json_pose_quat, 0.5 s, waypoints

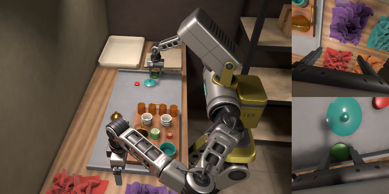R 361 -578 25, 0 0 -100, 100 0 0, 55. L 420 340 252, 0 0 -100, 0 100 0, 110. Base. Camera 274 881 1063, 8 -76 -65, -99 -10 0
{"right": {"position": [0.361, -0.578, 0.025], "rotation": [0.000, -0.709, -0.706, -0.002], "gripper": 0.055}, "left": {"position": [0.420, 0.340, 0.252], "rotation": [0.000, -0.001, 1.000, 0.000], "gripper": 0.110}, "base": [0.000, 0.000, 0.000]}

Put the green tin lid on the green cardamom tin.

{"right": {"position": [0.359, -0.561, 0.067], "rotation": [-0.003, -0.706, -0.708, 0.002], "gripper": 0.046}, "base": [-0.001, 0.000, 0.000]}
